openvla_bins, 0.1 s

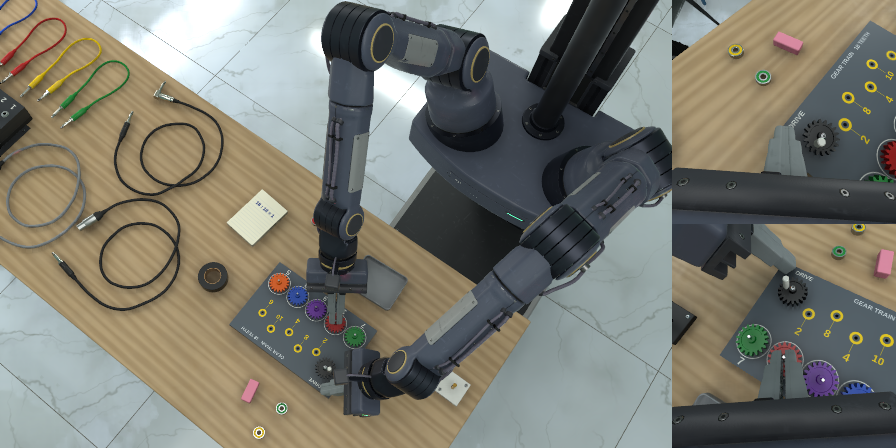R 0 177 1329, -2 85 53, -100 -3 0, 2. L -14 307 1287, -62 29 73, 2 -92 39, 0. Base. Camera 1338, 1 -39 -92

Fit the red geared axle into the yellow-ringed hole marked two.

128 128 127 128 128 128 0 128 128 128 128 128 128 1 128 128 128
